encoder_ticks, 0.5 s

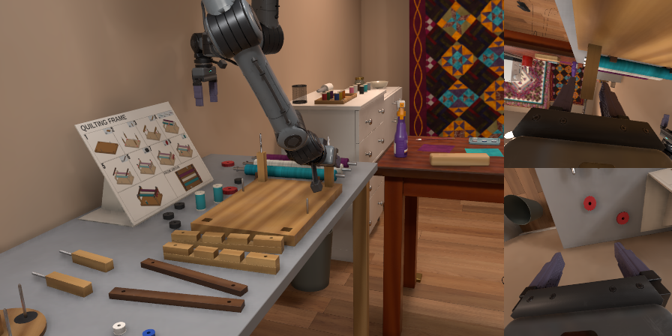R joints -1 -1 28 95 4 -94 -31, 380 -430 1036, 0 0 -100, 0 100 0, 94. L joints -24 4 -73 45 -7 26 -31, -158 -161 902, 0 -91 -41, 100 0 0, 46. Torso joints 747. Base. Camera -554 1149 1262, 42 -87 -26, -90 -42 -6
2036,2042,2363,3132,2089,976,1692,94,1772,2089,1215,2562,1967,2346,1695,46,747,0,0,2048

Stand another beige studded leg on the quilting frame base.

2036,2042,2363,3132,2089,976,1692,94,1743,2190,1238,2706,1959,2296,1716,46,747,0,0,2048
